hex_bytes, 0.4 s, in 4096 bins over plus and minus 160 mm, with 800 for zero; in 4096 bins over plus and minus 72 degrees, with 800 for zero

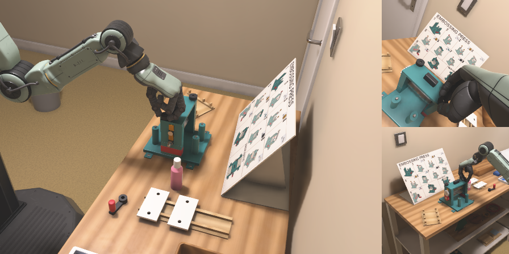R -45 606 848, 0 100 0, 99 0 -16, 16, tips 20 38 148, 31 72 149, 8 73 149, -14 51 68. Camera 774, 3 61 79, 100 -5 0

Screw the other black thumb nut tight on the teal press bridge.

7F67FD8017FF80CBADFDE800800800800800800800800800800800800
